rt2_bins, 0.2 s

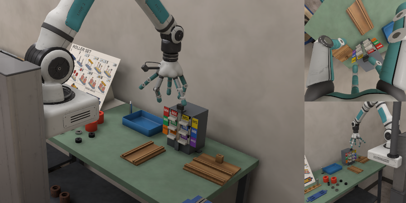R 553 -61 280, -1 0 -100, 100 0 -1, 80, tips 0 -48 147, 113 -37 129, 28 39 147, -28 39 147, -113 -37 129. Base. Camera -561 -976 852, 69 62 -38, 68 -73 4

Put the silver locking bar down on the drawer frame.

0 114 128 134 127 126 129 126 128 128 128 128 128 128 128 128 128 128 128 128 128 128 128 128 128 128
